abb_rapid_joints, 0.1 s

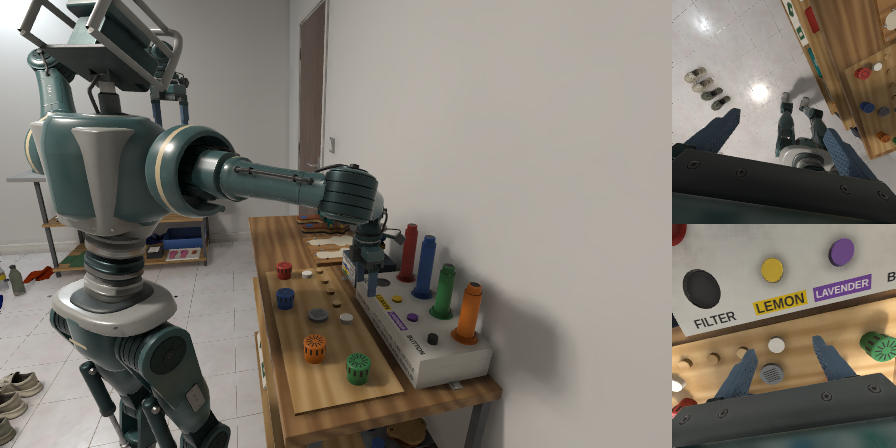R joints 57 92 -77 108 83 -70 64, 340 -484 136, 2 -2 -100, -73 -68 0, 73. L joints -24 134 58 105 135 -99 50, 353 221 504, 0 0 -100, 0 -100 0, 110. Torso joints 492. Base. Camera -439 -755 583, 86 40 -32, 44 -90 5
T_ROB_R: MoveAbsJ [56.6,92.2,-76.9,107.6,83.0,-69.5,64.3], vmax, fine, tool0;
T_ROB_R: g_MoveTo 72.7;
T_ROB_L: MoveAbsJ [-24.3,134.5,58.0,105.2,135.4,-98.8,50.3], vmax, fine, tool0;
T_ROB_L: g_MoveTo 110.0;
Set_torso [492.0];
Set_base [0.0,0.0,0.0];

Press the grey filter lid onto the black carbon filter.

T_ROB_R: MoveAbsJ [53.1,89.4,-79.2,113.3,77.4,-65.8,74.0], vmax, fine, tool0;
